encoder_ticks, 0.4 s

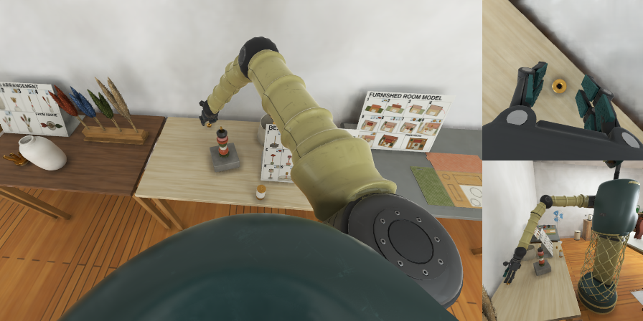R joints 93 17 20 62 75 12 85, 1004 -316 56, 55 -5 -83, -10 -100 0, 63. Torso joints 818. Base. Head -30 55. Camera 113 -37 916, 50 -29 -82, -50 -87 0
3106,2239,2271,2756,2903,2183,3019,63,818,0,0,2048,1707,2673

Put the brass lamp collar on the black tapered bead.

3099,2235,2268,2744,2916,2180,3008,54,818,0,0,2048,1709,2672
